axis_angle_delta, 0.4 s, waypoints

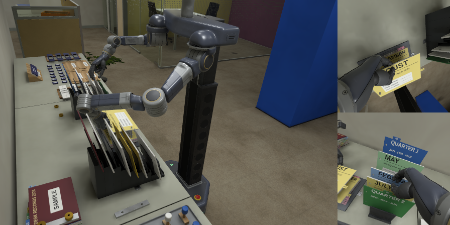R 397 -320 226, 3 38 -93, 100 -6 1, 15, tips 19 56 117, 21 86 126, 4 87 125, -10 38 58, -21 38 55. L 444 1 134, -87 -42 -28, -35 11 93, 0, tips 22 -68 109, 21 -79 127, 4 -77 127, -10 -38 58, -21 -37 55. Base. Camera 742 1070 795, -45 -74 -49, -87 48 6

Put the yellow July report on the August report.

right position: -0.1 0.0 0.0; gripper: 0.4; thumb: 0.3 1.3 -1.0; index: 0.0 0.3 -0.1; ring: 0.0 0.0 0.0; little: 0.1 0.0 0.0
left position: 0.0 0.0 0.0; thumb: 0.2 -1.5 -1.4; index: 0.0 1.5 -0.1; middle: 0.0 0.7 -0.1; ring: 0.0 0.0 0.0; little: 0.1 0.0 0.0
base: 0.0 -0.1 0.0
